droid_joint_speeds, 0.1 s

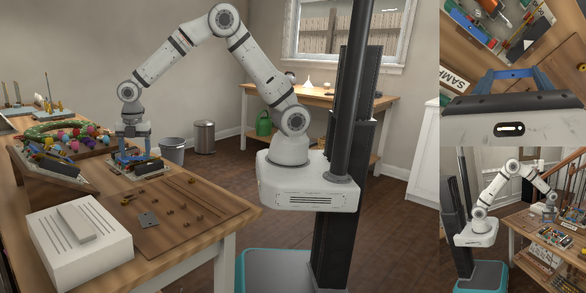R joints -10 33 99 0 49 -84, 603 92 86, 0 1 -100, -100 -6 0, 75. Torso joints 406. Base. Camera 257 1040 459, 5 -94 -33, -100 -6 0

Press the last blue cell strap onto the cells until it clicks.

[0.52, -0.03, 0.04, 0.00, 0.02, 0.96, 0.41, 0.000, 0.000, 0.000, 0.00]
